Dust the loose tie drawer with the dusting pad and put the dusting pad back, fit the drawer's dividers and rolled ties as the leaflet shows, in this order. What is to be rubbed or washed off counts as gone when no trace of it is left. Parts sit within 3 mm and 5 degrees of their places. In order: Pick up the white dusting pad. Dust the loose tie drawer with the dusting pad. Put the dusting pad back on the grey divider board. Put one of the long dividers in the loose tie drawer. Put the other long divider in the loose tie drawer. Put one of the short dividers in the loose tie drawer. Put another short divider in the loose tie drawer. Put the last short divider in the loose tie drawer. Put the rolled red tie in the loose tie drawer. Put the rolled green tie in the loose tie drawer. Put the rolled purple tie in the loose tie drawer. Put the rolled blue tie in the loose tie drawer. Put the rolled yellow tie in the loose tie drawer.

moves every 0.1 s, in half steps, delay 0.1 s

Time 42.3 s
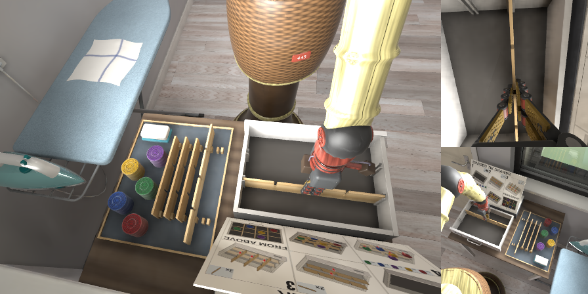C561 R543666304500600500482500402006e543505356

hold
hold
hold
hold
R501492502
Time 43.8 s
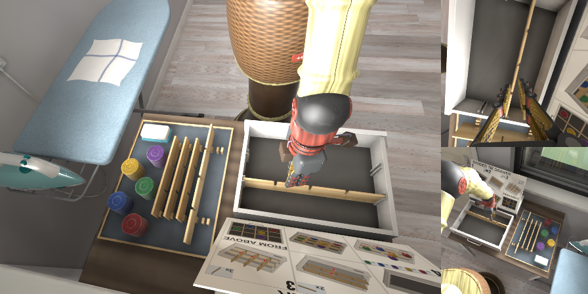C561 R528650307500600500513500401021e535491364

R433496514502462501500
R433496514501460502500
R433496514499460502500
R435498516500460500500
R435496515500460500500
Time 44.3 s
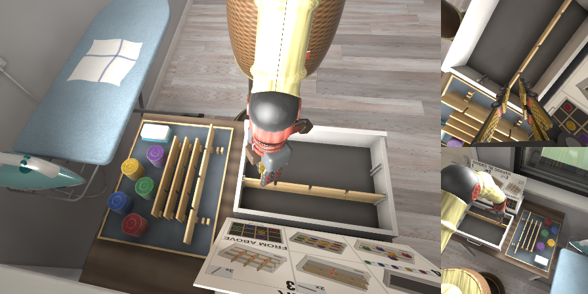C561 R511650310500600500546500411023e524491366

R433496514499460502500
R433496514499462502500
R435496515499462502500
R436496513499460502500
R436496513499460502500
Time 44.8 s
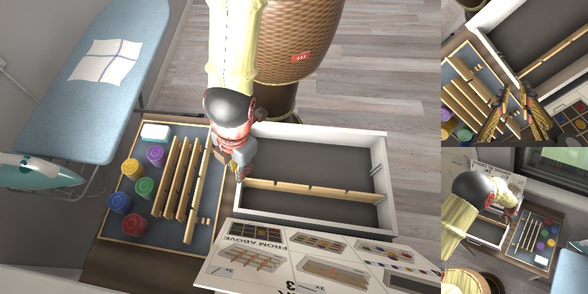C561 R493650314500600500574500433023e514492368

R435496515502460501500
R435496515502462501500
R433496514499462502500
R437498515499462502500
R444500515499466502500
